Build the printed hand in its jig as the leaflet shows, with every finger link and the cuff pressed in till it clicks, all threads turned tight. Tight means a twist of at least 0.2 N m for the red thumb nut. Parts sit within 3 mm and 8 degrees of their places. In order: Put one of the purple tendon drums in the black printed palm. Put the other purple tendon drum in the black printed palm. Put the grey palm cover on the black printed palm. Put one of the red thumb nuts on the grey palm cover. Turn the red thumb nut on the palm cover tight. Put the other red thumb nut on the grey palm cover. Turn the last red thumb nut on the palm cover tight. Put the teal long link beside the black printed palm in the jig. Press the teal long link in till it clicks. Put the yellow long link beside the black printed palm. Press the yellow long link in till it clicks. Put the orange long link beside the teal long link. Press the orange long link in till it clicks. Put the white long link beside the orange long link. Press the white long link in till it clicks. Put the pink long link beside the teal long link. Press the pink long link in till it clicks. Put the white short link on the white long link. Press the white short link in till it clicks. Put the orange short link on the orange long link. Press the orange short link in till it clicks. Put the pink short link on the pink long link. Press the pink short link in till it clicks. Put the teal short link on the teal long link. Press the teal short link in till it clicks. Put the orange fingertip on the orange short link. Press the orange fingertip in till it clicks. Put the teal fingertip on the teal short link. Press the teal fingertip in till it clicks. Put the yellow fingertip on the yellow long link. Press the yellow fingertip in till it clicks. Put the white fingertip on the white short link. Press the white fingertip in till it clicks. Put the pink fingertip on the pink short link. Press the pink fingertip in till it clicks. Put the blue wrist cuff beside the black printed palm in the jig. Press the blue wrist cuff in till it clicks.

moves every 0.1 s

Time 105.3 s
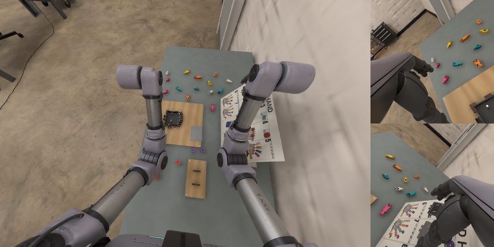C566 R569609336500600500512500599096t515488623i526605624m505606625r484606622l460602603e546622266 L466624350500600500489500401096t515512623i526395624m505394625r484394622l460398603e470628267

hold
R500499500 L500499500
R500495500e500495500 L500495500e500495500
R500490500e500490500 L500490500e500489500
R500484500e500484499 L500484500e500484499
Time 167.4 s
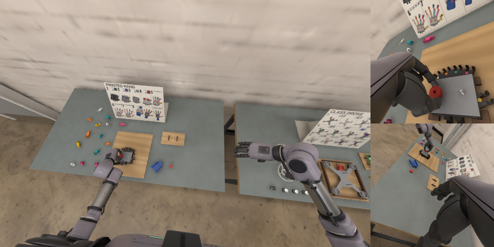C566 R581660274499600500404499529096t515488623i526605624m505606625r484606622l460602603e623616191 L387722286500600499529499404009t514471624i522438625m505455563r488458556l472460551e403638190

L500499500501540500500
L500500500500537499500
L499500500499537499500
L500500500499538499500
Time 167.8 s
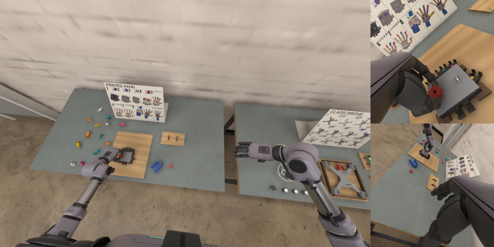C566 R581660274500600500404499529096t515488623i526605624m505606625r484606622l460602603e623616191 L387722286499600500475500403009t515471624i522438625m505455563r488458556l472460551e391631194

L500500500499539499500
L500500500500541499500
L501500500500544499500
L501500500499549499500
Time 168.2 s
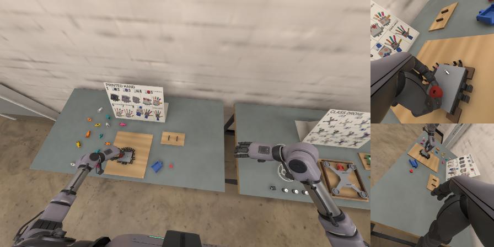C566 R581660274500600500404500529096t515488623i526605624m505606625r484606622l460602603e623616191 L387722286499600500425500434009t514471624i522438625m505455563r488458556l472460551e383627206

L501500501499554499500
L501500500499559499500
L502500500499559500500
L502500499499560500500
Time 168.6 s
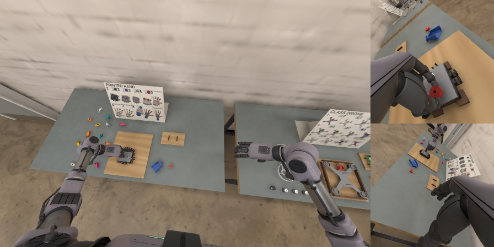C566 R581660274500600500404500529096t515488623i526605624m505606625r484606622l460602603e623616191 L388722286500600502401500512009t515471624i522438625m505455563r488458556l472460551e390633226

L502500499498559500500
L501500499498553501500
L501499499498542501500t503488497i499513496r500499499
L501500499498528501500t501495499i500506498
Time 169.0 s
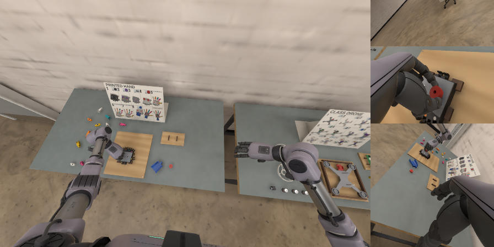C566 R581660274500600500404500529096t515488623i526605624m505606625r484606622l460602603e623616191 L388722286501600501430500572010t515471624i522438625m505455563r488457556l472460551e403637242

L501500500499514501500t499500500i500499500r500501500
L500499500499505501500t499500500r500501501
L500497499t499500500i500499500
L500496500499491500500t500501500
